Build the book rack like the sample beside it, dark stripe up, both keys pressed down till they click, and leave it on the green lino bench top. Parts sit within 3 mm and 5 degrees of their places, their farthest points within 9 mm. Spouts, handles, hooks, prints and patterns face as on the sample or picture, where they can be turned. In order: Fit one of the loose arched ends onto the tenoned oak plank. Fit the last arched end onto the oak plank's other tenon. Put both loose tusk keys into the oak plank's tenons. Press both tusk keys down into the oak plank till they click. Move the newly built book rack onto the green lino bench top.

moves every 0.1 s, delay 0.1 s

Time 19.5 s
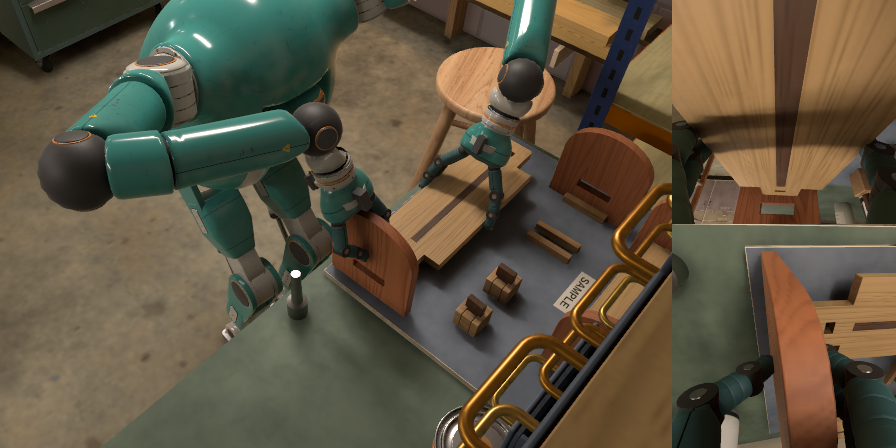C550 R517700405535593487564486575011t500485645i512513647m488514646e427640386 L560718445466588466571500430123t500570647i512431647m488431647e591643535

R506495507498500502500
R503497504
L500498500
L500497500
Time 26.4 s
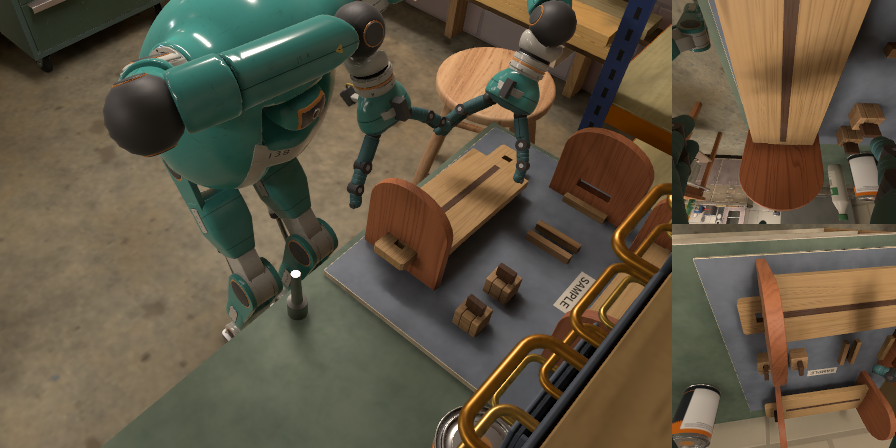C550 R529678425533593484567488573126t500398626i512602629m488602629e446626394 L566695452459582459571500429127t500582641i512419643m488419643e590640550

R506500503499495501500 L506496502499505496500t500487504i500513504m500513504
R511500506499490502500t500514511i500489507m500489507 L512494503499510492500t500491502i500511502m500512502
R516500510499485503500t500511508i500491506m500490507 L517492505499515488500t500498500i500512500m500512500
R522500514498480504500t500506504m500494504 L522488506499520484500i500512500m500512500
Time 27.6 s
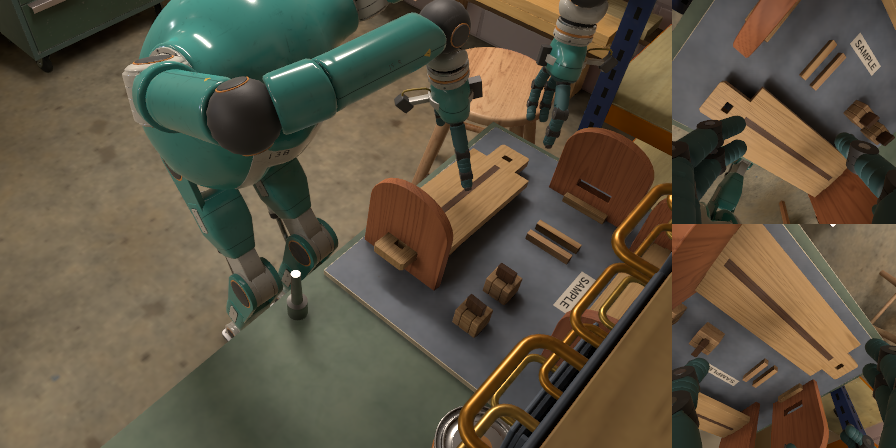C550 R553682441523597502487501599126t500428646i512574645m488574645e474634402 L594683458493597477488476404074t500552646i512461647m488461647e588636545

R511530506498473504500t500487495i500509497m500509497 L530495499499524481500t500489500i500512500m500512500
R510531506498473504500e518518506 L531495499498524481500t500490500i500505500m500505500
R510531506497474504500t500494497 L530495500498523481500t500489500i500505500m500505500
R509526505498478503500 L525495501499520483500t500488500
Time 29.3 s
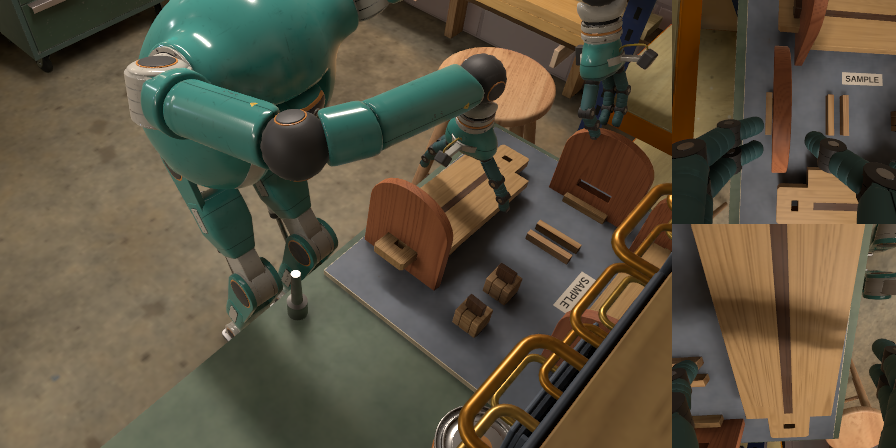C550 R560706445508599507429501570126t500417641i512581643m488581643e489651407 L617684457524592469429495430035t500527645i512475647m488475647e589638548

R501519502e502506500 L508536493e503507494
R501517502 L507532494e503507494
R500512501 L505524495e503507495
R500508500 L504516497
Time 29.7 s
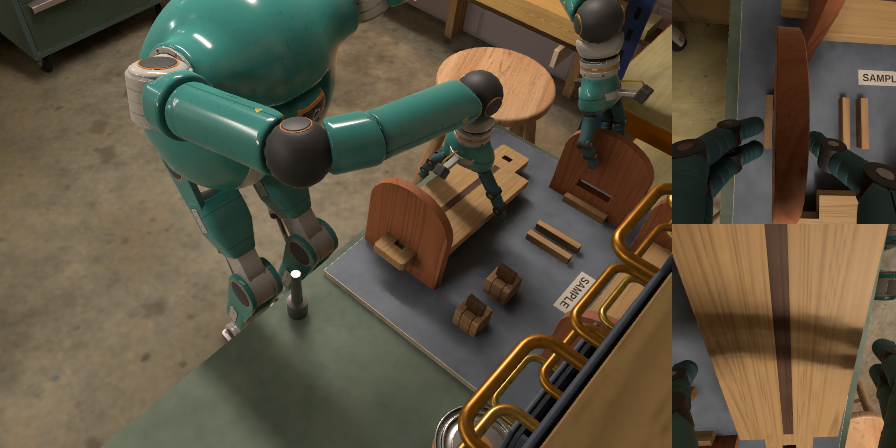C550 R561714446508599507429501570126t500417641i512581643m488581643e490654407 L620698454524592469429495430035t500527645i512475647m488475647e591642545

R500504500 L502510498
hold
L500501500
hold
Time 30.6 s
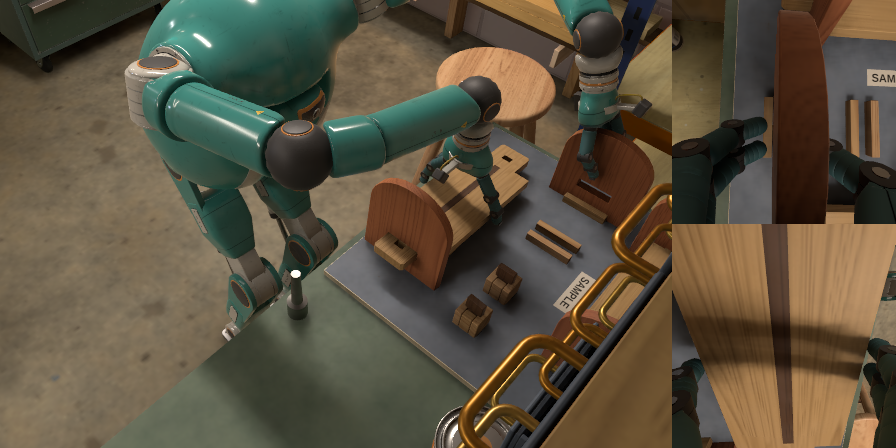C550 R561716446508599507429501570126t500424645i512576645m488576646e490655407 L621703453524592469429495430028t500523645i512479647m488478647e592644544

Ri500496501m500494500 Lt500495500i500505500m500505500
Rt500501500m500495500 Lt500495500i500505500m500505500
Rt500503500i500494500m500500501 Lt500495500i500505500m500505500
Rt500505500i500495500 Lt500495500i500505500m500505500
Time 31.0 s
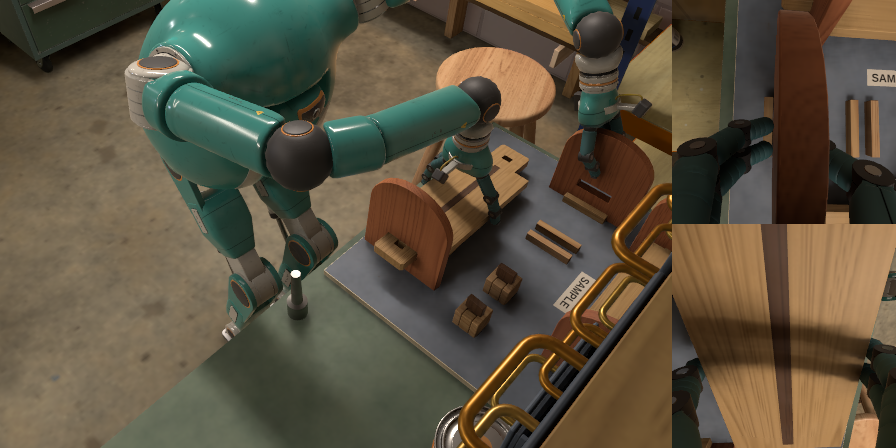C550 R561716446508599507429501570126t500426645i512572647m488570646e490655407 L621703453524592469429495430017t500517645i512484647m488483647e592644544

Rt500501500i500499500m500498500 Lt500500499i500501500m500505500
Rt500513504i500490503m500487502 Lt500489496i500509497m500508497
Rt500527507i500479506m500477504 L500501500t500478489i500517492m500516492
Rt500539505i500469505m500470504 Lt500469482i500524488m500522488
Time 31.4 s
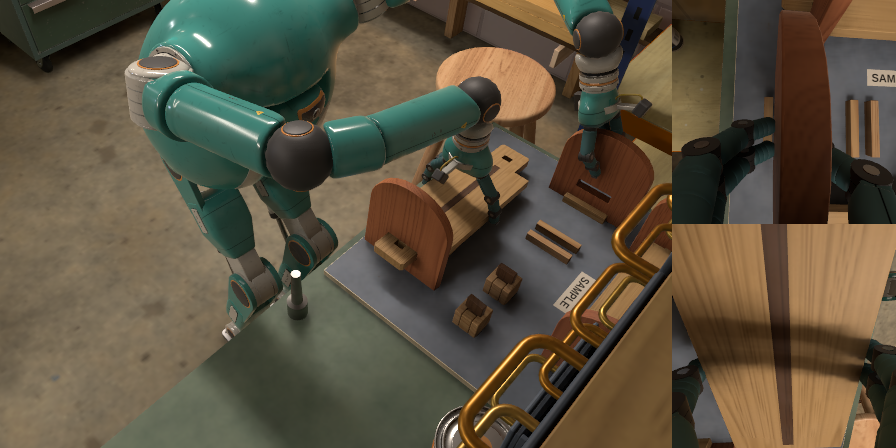C550 R561716446508599507429501570124t500428646i512570646m488569646e490655407 L621703453524592469429495430013t500516645i512486647m488486647e592644544

R500499500t500538505i500470505 L500498500m500522489
R500498500t500538504i500469504m500470504 L500495500m500523489
R499497499502500499500m500469504 L499490502
R498494499503500497500 L497485507t500471484i500524489
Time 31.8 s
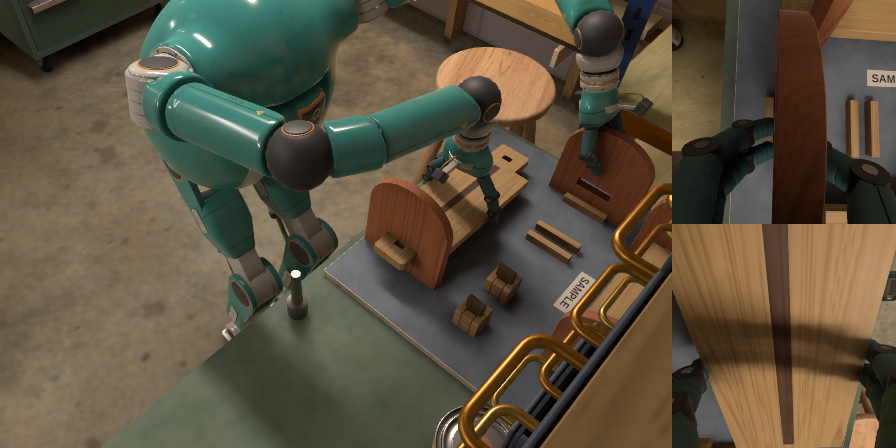C550 R561716446508599507429501570122t500430646i512569647m488569647e490655407 L621702454524592469429495430011t500514644i512486646m488486646e592644544

R498492498503500496500 L493483515
R498492499504500496500 L487486524500500499500
R498494499503500497500 L479492531
R499496499 L471496535501501500500
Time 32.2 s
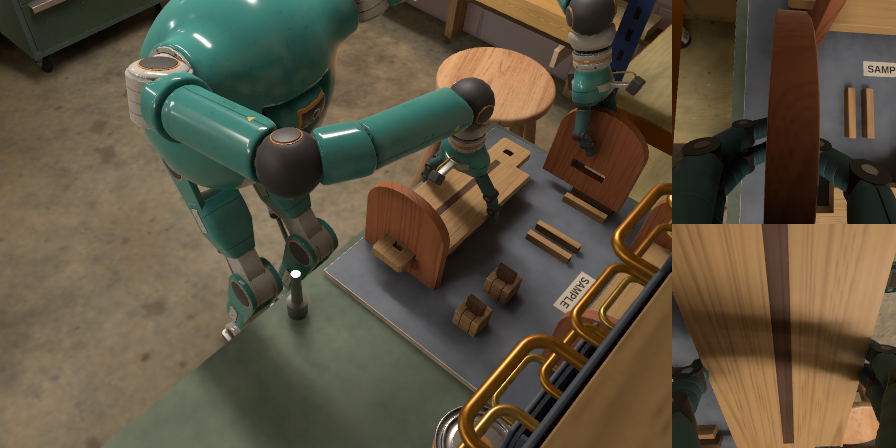C550 R560713445513598512429501570122t500430646i512569647m488569647e487655404 L617697461525592469429495430011t500514644i512486647m488486646e590642551

R499497500501500499500 L466500536501501500500
L464503535
L465506531
R500499500 L470509527501500500500
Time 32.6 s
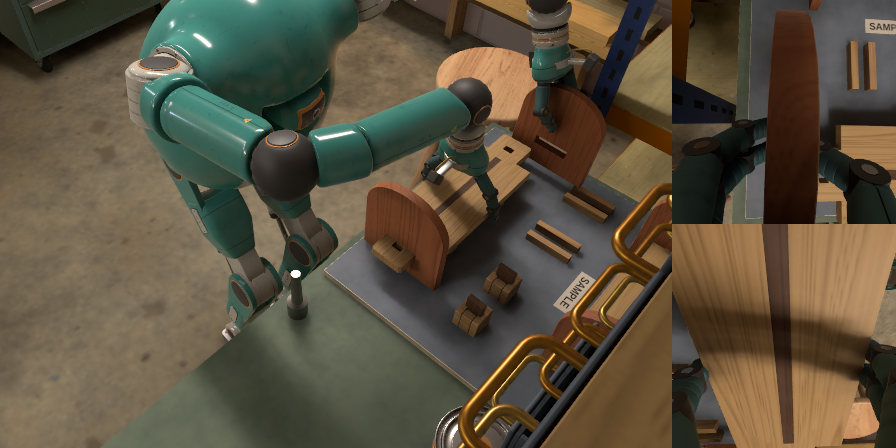C550 R560713445515598513429501570122t500430646i512569647m488569647e485655402 L602697476524592469428496431011t500514644i512486647m488486646e587644567

L477510520
L486508513
L493505506500500500500
L497502502
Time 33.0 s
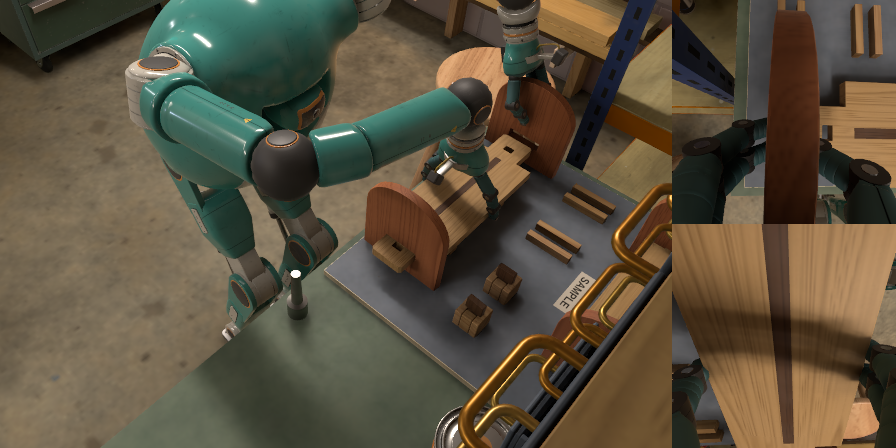C550 R560713445515598513429501570122t500430646i512569647m488569647e486655402 L594701484525592470428496430011t500514644i512486647m488486646e584646576

hold
hold
L498500499501500499500
L496501498502499498500
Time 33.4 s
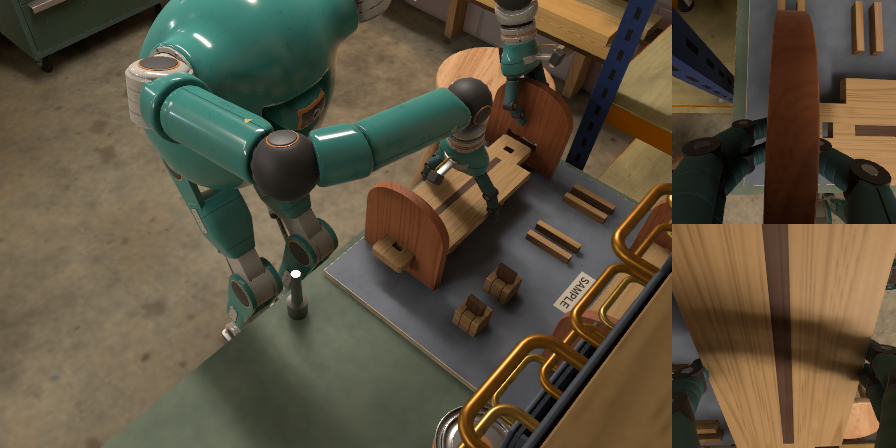C550 R560713445515598513429501570122t500430646i512569647m488569647e486655402 L593701484525592470428497430011t500514644i512486647m488486646e584646576

L495501496502499498500
L494501495502499498500
Rt500536504m500468504 L494501495e502494491
L494501494499500500500
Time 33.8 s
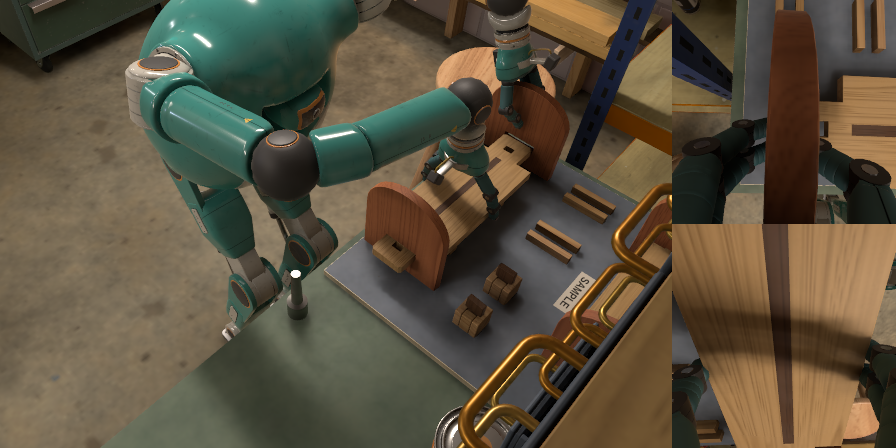C550 R560713445515598513429501570122t500430646i512569647m488569647e486655402 L591702482528592473429501429011t500514644i512486647m488486646e585645573

L494499494497500502500
L492500493497500503500
L489500490497500503500
L486500486497501503500
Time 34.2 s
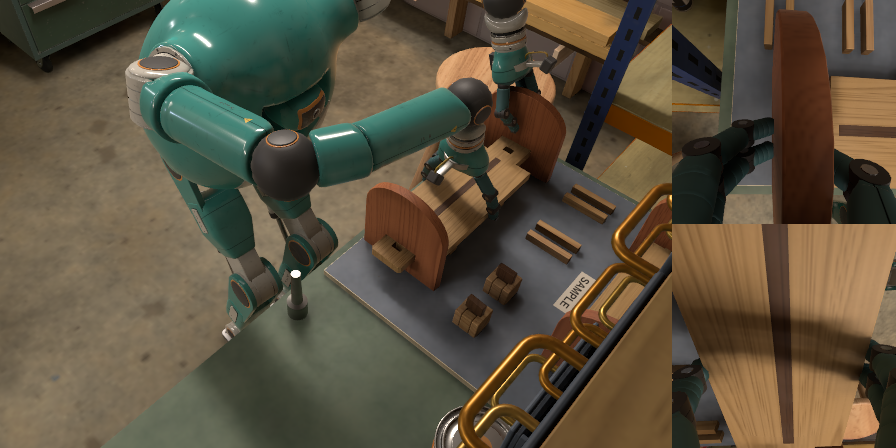C550 R560713445514598513429501570122t500430646i512569647m488569647e485655402 L589702480526592470429497429011t500514645i512486646m488486646e586644571

L486500486
L486500486498500502500
L487500488
L489499490
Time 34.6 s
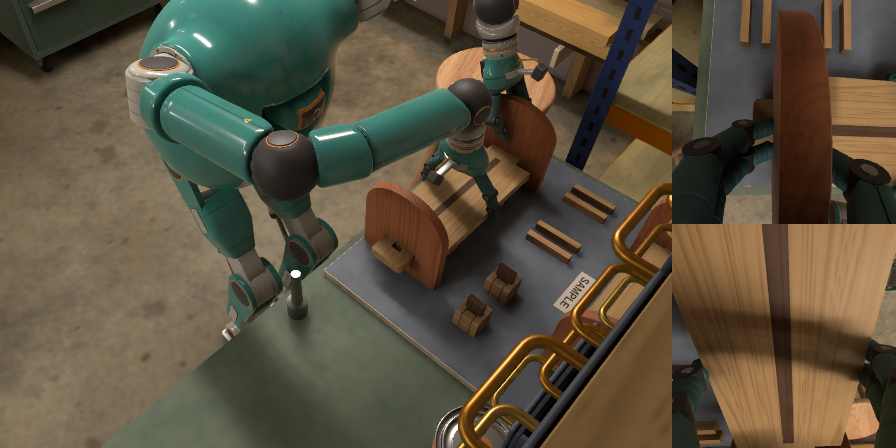C550 R560713445514598513429501570122t500430646i512569647m488569647e485655402 L583702474523592468430493429011t500514645i512486646m488486646e587643565

L492499493
L495500495
hold
hold
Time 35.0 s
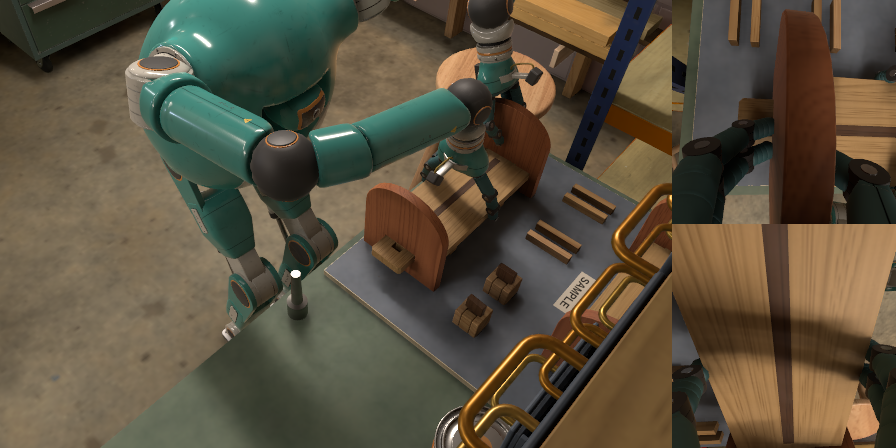C550 R560713445514598513429501570122t500430646i512569647m488569647e485655402 L581703472524592468430494429011t500514645i512486646m488486646e588642562

L498500499
R501499502500500500500 L499501500500501500500
R502500502 L499502500
L500502500500500500500
R501500501500500500500t500535504m500467504 L500502501500500499500
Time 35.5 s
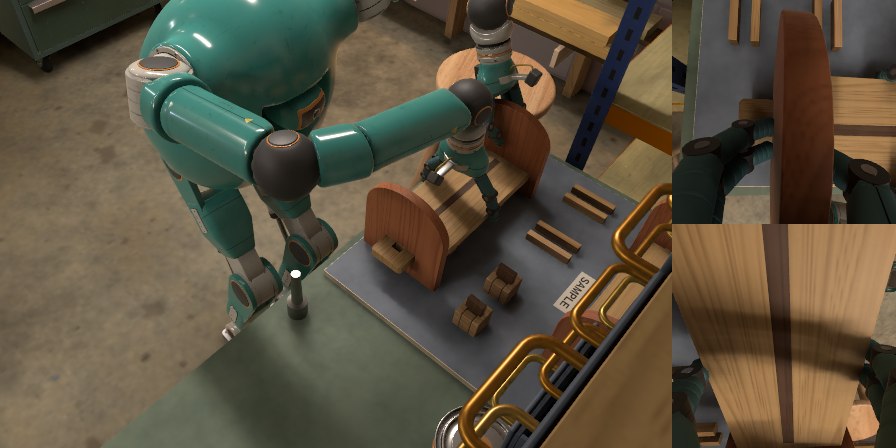C550 R560713445514598513428501570122t500430646i512569647m488569647e486655403 L581703472524592469429494430011t500514645i512486646m488486646e588642561

R501500501499500501500 L500502501501500499500
hold
R501499501
Lt500472485i500525488
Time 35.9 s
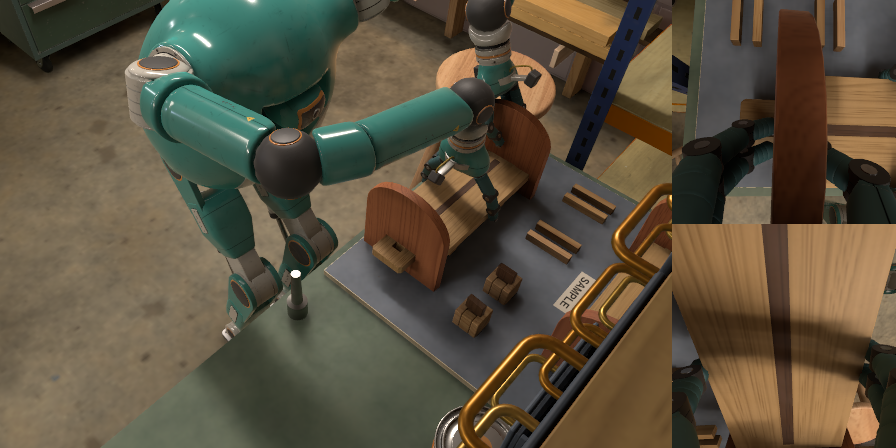C550 R560713445512599512428501570122t500430646i512569647m488569647e487655403 L581704472525592469429496429011t500514645i512486646m488486646e588642561

hold
Rt500527504i500477504m500475504 Lt500478489i500519491m500518492
Rt500509502i500492502m500492502 Lt500492497i500507498m500506498
R501498501t500499500i500501500m500501500 L500500500t500501500i500499500m500499500
R501497501t500498500i500502500m500502500 Lt500502500i500498500m500498500
R501495501t500497500i500503500m500503500 L499498501t500503500i500497500m500497500
R500489500t500497500i500504500m500504500 L497488503t500504500i500496500m500496500e496494504
R500478500t500491496i500509496m500510496 L495475505t500510500i500490500m500491500
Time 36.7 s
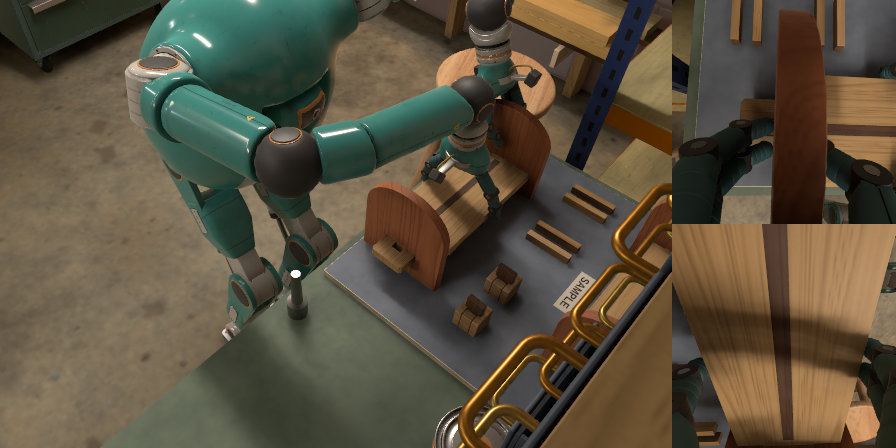C550 R560712446513598512428501570126t500426645i512572646m488572646e487654404 L581703472525592470429496429017t500517645i512483647m488483646e588642561

R500463499m500508496e498481504 L492460508t500508500i500492500
R500454499m500506497e497475507 L490452510t500506500e495493506
R500460500 L491457509e493489507
R500474500 L493471507e494491504
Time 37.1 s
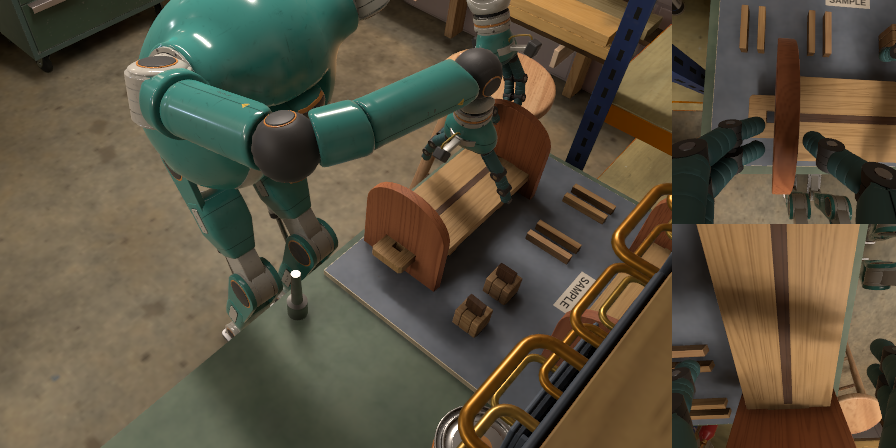C550 R560698445513598512428501570126t500418642i512580643m488580643e486647405 L578688475525592469429496429033t500525645i512475647m488475647e586638564

R500487500 L497485503
hold
hold
hold
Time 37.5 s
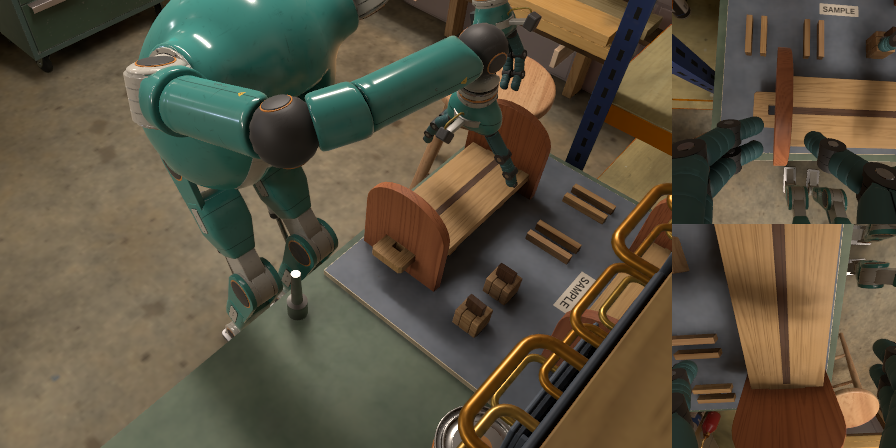C550 R560691445513598512428501570126t500417641i512581642m488581643e486644407 L576680477525592469429496429035t500526645i512475647m488474647e584636565

R502499496t500508504i500497502m500495503 L499499494500498501500t500505500i500496500m500496500
R504497490500499499500t500516504i500489504m500487504 L499497486500495503500
R507495480500498499500i500489504m500487504 L500495474501490505500t500504500
R510493471500497499500t500508501i500490503m500489502 L500494462501485508500
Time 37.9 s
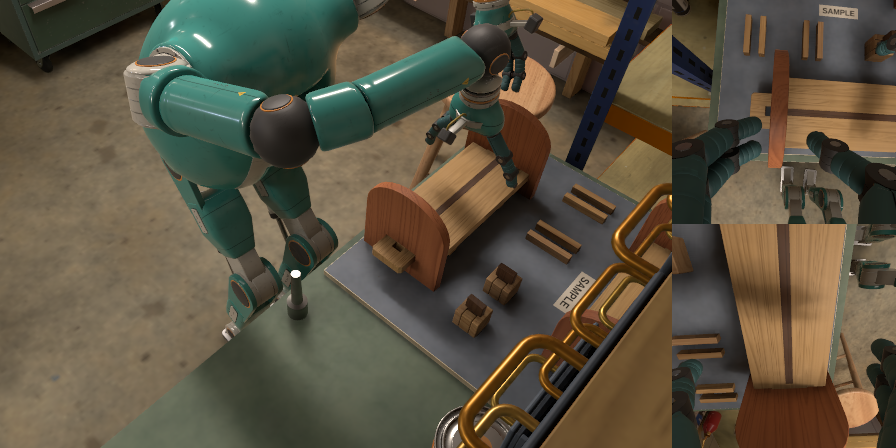C550 R561690444513598512428501569126t500424644i512578644m488577645e486644407 L576679475524592470432494427040t500529645i512472647m488472647e585634562

R512491461500496499500t500499500i500489501m500487500 L501496451501480510500
R513490454500495499500i500487500m500488500e503500502 L502499445501477512500
R510493450499495499500t500501500i500488500m500489500e502501501 L502505441501476513500
R505497449499495499500t500510500i500489500m500488500e500502499 L503510441501475512500
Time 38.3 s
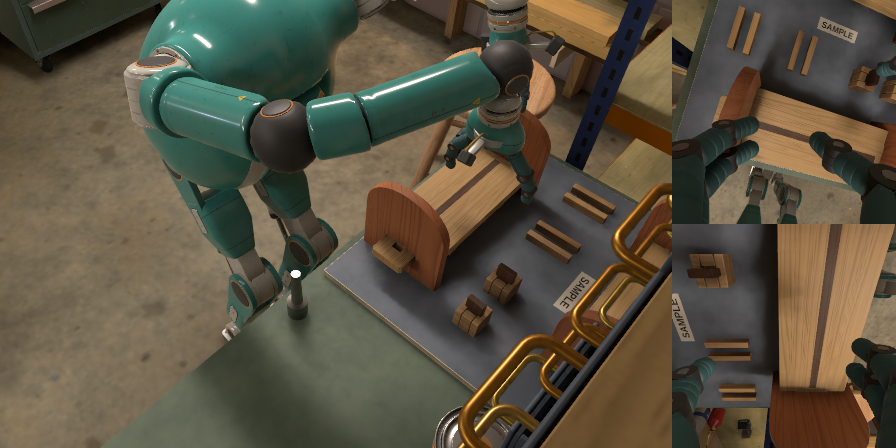C550 R566686428513598513424502565114t500430646i512563647m488560647e486645406 L576678455518596478456488411043t500531645i512471647m488471647e585629539

R500503448499495499500t500511500i500488500m500488500 L504515442501475512500
R495505447499494499500t500511500i500488500m500488500 L504517442500475512500
R492510449499494499500t500509500i500488500m500488500 L504520444501475512500
R491514453499495499500t500509500i500488500m500488500 L504521447501476512500
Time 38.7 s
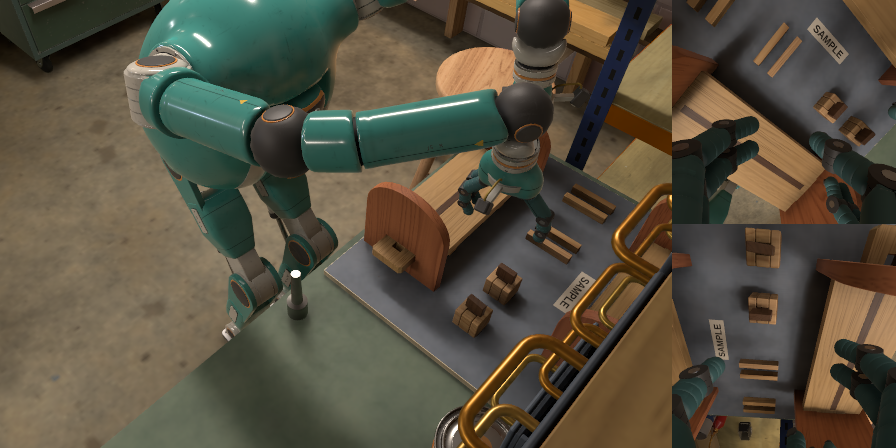C550 R566687405513598513419503558090t500441646i512549647m488547647e486648405 L578683430507599485495486401043t500531645i512471647m488471647e580631512

R489521461499495498500t500509500i500488500m500488500 L502528453501476512500
R488527470499495499500t500510500i500488500m500489500 L499533461500476512500
R488529480499495499500t500510500i500495500m500495500 L497536471500478510500
R490527489500496499500t500510500i500495500m500496500e485510486 L496533481500482508500
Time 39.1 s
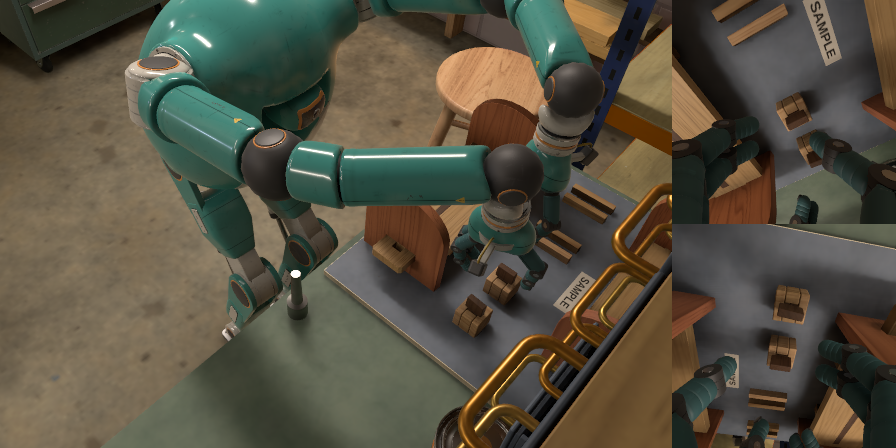C550 R561695388514598514415505552066t500451646i512535647m488534647e482654400 L578695410494599488533490406043t500531645i512471647m488471647e572643491

R492520495t500510500i500497500e489507489 L497524490500488505500
R495512499500499500500t500512500i500497500 L498514495500493503500
R498506500t500507499i500493499m500493499 L499507498
Rt500502500i500499500m500499500 L500500499
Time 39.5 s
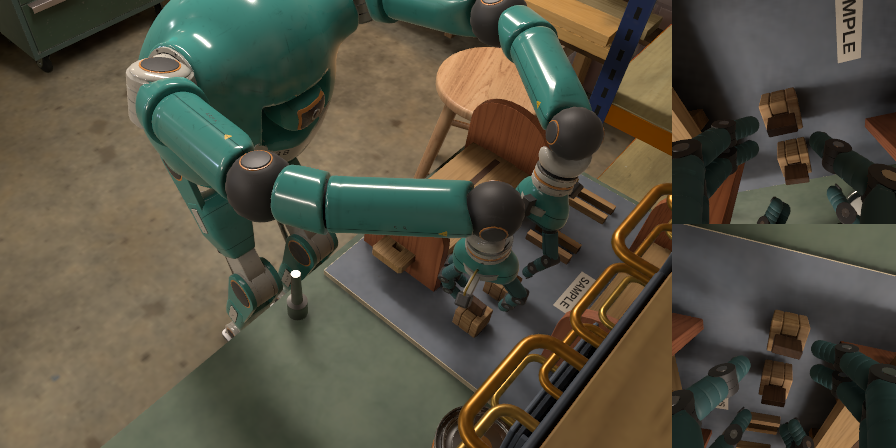C550 R557705385514598514413505548050t500464646i512531647m488530647e477658395 L576706404488598487551495414043t500531645i512471647m488471647e570651485

R500500500t500506499i500496499m500496499
Rt500502500i500502500m500503500
L500501500
R500504500500501500500 L500504500
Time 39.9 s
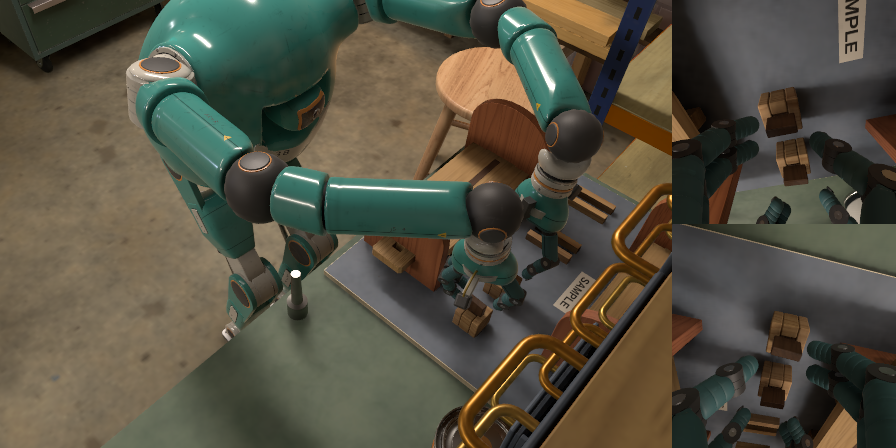C550 R557705385514598514413505548040t500470645i512527646m488527646e477658395 L576706404488598486552495415043t500531645i512471647m488471647e570651485

R500508501500503500500 L501507500
R500514500500504500500 L501512500499501500500
R500518500499504500500 L500516500
R500515501 L500514500
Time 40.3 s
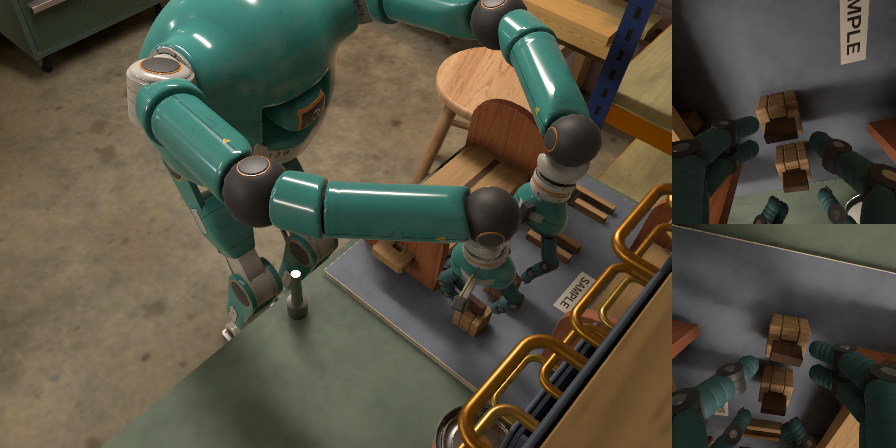C550 R557708385514598513414506551043t500469645i512529646m488529646e476659394 L576709404488598486551494414043t500531645i512471647m488471647e571652485

R500510501500501500500 L500509499
hold
L500502500
R500500500
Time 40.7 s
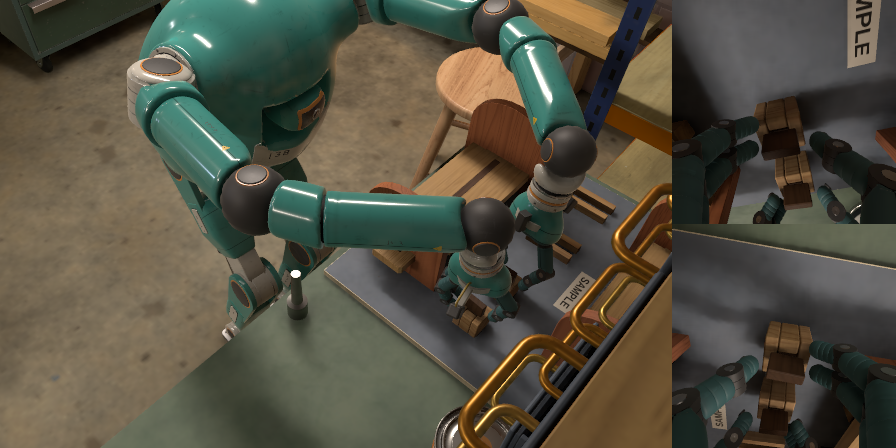C550 R557713385515598513416506553043t500469645i512529646m488529646e476662393 L576714403488598486551494414043t500531645i512471647m488471647e572654485

hold
Rt500504500i500496500m500496500 L500500500t500496500i500505500m500504500
Rt500505500 Lt500495500m500505500
Ri500496500m500496500 Li500506500m500505500
Rt500505500i500496500m500496500 Lt500495500i500506500m500505500
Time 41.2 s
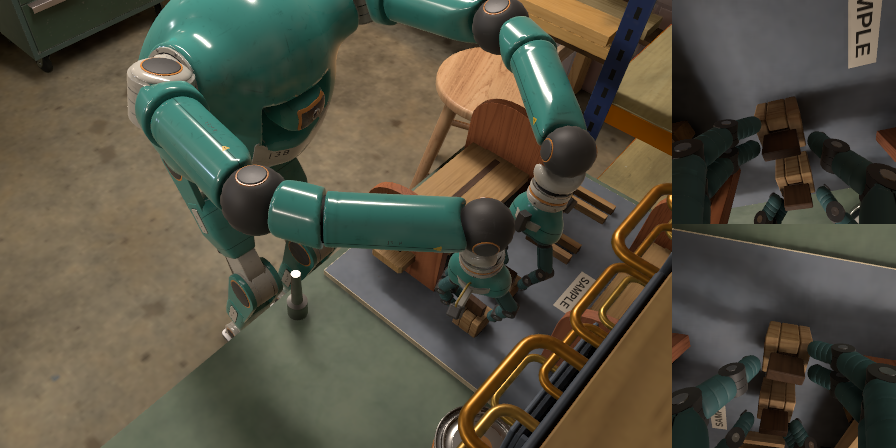C550 R557713385515598513416506553038t500472645i512527646m488527646e476662393 L576714403488598486551494414038t500528645i512474647m488473647e572654486

Rt500505500i500496500m500496500 Lt500496500m500505500
Ri500496500m500496500 Lt500497499i500503499m500503499
Rt500503499i500498500m500498500 Lt500489496i500508497m500509497
Rt500511496i500492498m500491498 Lt500488496i500509497m500510497
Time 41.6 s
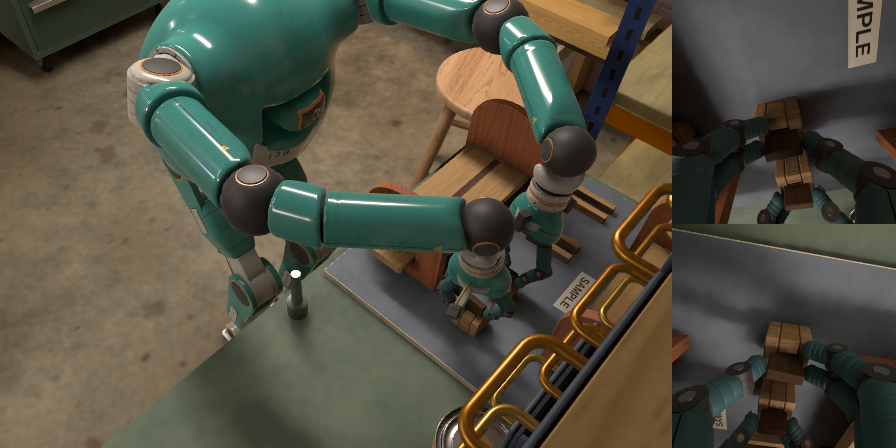C550 R557713385515598513416506553029t500477645i512523646m488523646e476662393 L576714403487598486551494414029t500523645i512479647m488477647e572654486

Rt500519492i500486495m500485495 L500499500t500491497i500506498m500508498
R500499500t500518493m500484495 L500496500t500493498i500503499m500509497
R500497500t500515495i500492498m500483495 L500491500t500493498i500502500m500512497
R500493500t500511497i500499501m500486496 L500483500t500494499m500511497
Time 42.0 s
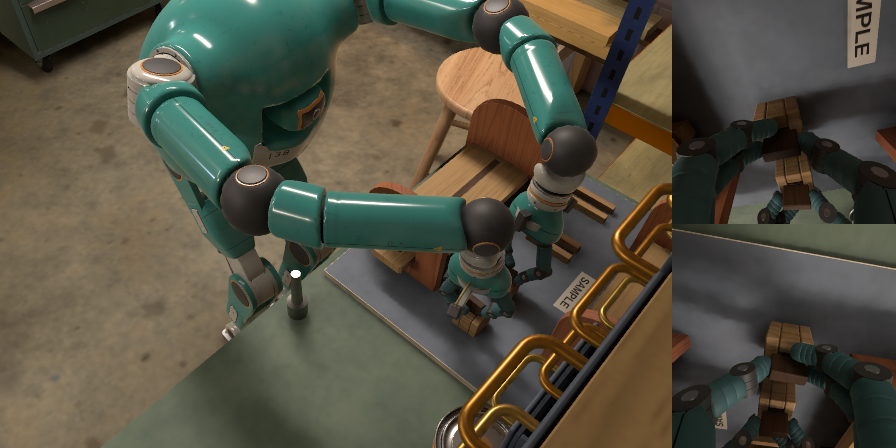C550 R557713385515598513416506553018t500482644i512511643m488524647e476662393 L576713403488598486551494414021t500520644i512486644m488477647e572654486

R500489500t500507498i500503502m500488496 L499475500i500501500e494485499
R500486500t500503499i500506502m500490497 L499471500t500495499i500499501m500509498
R499485500t500501500i500507502m500492498 L500471501t500496499i500498501m500507498
R500484500t500500501i500507502m500493498 L502471508t500498499i500497501m500506498
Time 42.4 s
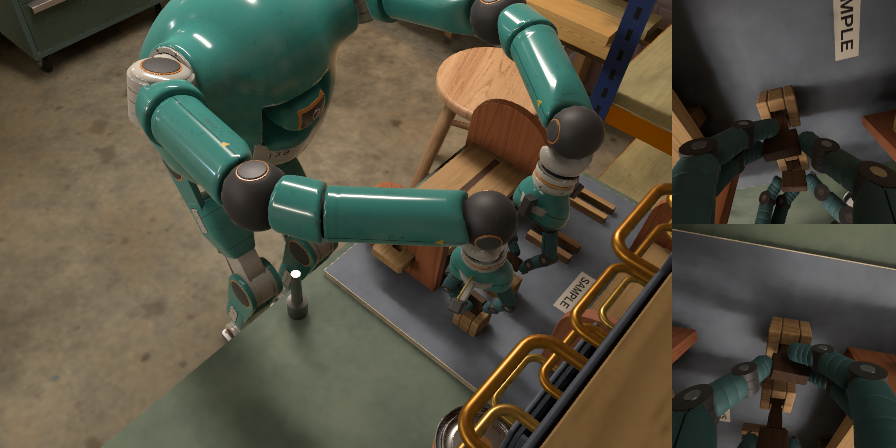C550 R557709385515598513416506553019t500482644i512512644m488525647e476660394 L576704403488598485551494414021t500520645i512488644m488477646e569649485

R500482500t500500501m500494499 L503471518t500499500i500496501m500505499
R500481501i500504501m500495499 L504471532t500500501m500504499
R499483501t500501499i500503501m500497499e501489503 L505472542499500501500t500499500m500505499
R496485499t500501499e496488501 L507471548t500498499
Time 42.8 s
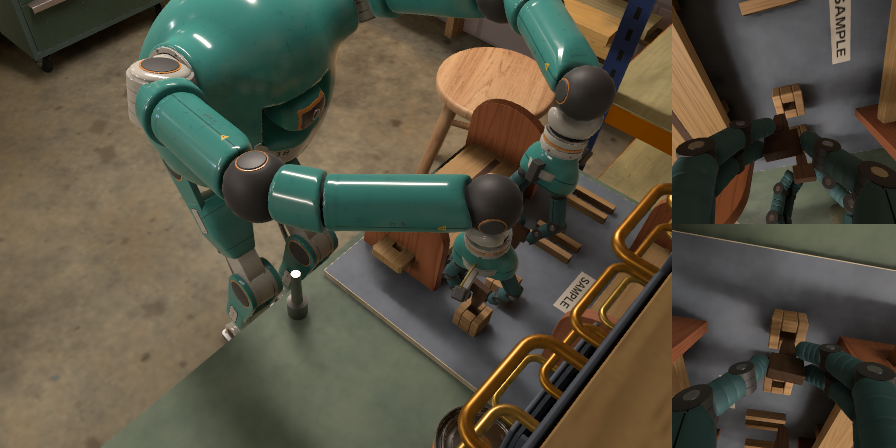C550 R557701385515598513416506553025t500479646i512518646m488523647e477656395 L577691411488598485551494414025t500522645i512484645m488477646e573641493

R492487498e492492497 L507472549t500497499
R486490497501499499500i500501500 L506473548500500501500
R481493497t500504498i500499499m500495499 L506473548499500501500t500496499i500501500m500505499
R476496500501499499500t500506498i500498499m500494499 L506473549
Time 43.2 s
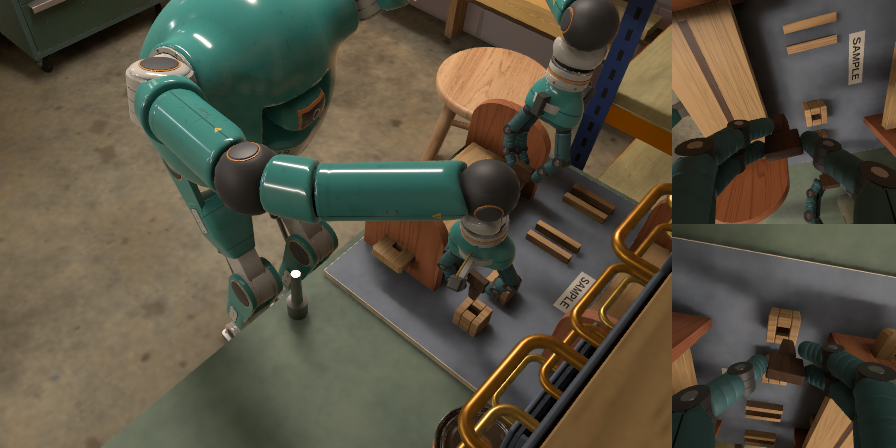C550 R554695384515598513415506553026t500478646i512520646m488523646e473653394 L580679432486598484551493415025t500522645i512483646m488478646e582633515

R473498505501499499500t500507498i500497499m500493499 L507474549500500501500
R473500511502499499500t500508498i500496499m500491498 L511479548e503495543
R474501516i500496499 L516485549500500501500t500497499i500499500m500504499
R474500520501499499500e470498490 L521492550t500498499
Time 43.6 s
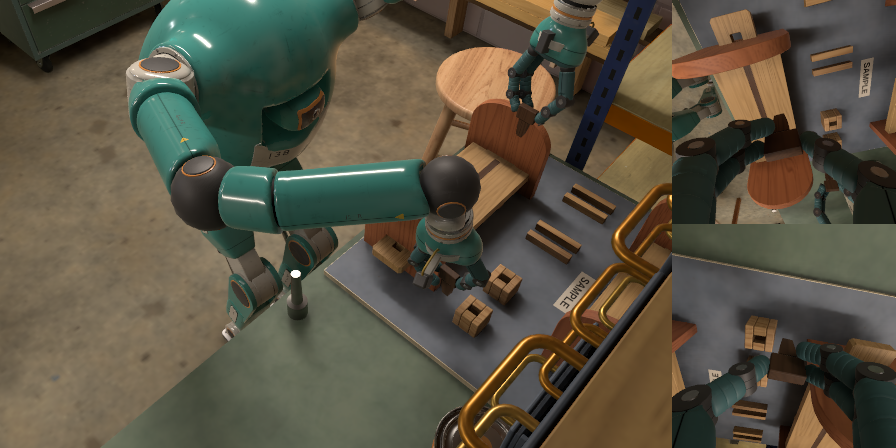C550 R543694386517597515415507552023t500480645i512518645m488523647e460653387 L583669453485597482552492415024t500522645i512484646m488478647e585630535

R476500523502499499500t500504499i500500501m500493498e472497492 L524499548500501501500t500499500i500498501m500503500
R478500524502499499500t500502499i500502501m500494498e477496495 L520511539500501501500
R480502524t500501500i500503501m500495499 L514524529500500501500t500497499i500501500m500505499
R484503525502499499500t500501500i500503501 L506539518500500501500i500501500
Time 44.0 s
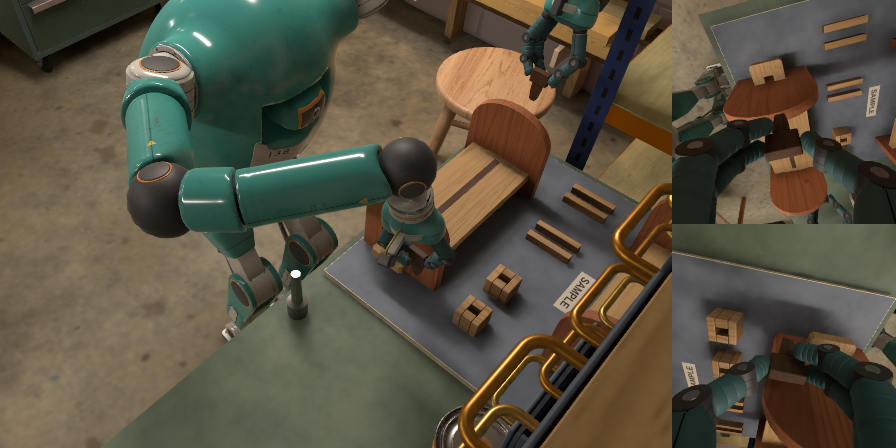C550 R533695396519597516414508551023t500480645i512516645m488524647e448652384 L592668473483597481551492414026t500523645i512483646m488478647e586634553

R488502525t500501500i500503501m500496499 L500547507t500497499m500504499
R492504522501499500500 L495551499499500501500t500498500i500499500
R496503518501499500500i500502500m500497499 L492546495t500499500m500503499e502508505
R499502512 L492533494
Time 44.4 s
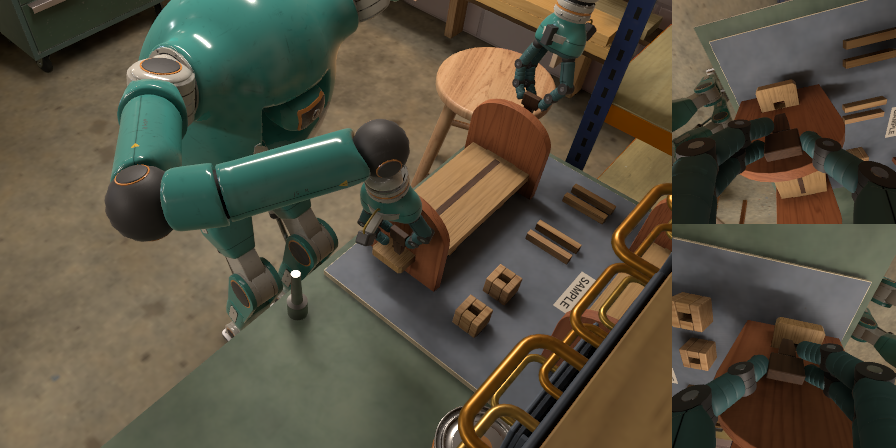C550 R527696407520596518414508550025t500478646i512519646m488523647e443652383 L592688477482596481551493414025t500522645i512483646m488478647e588641561

R500501506t500501500 L493520494
R500501503 L496509496
Rt500503499i500499500m500496499 L499503499
R500500500
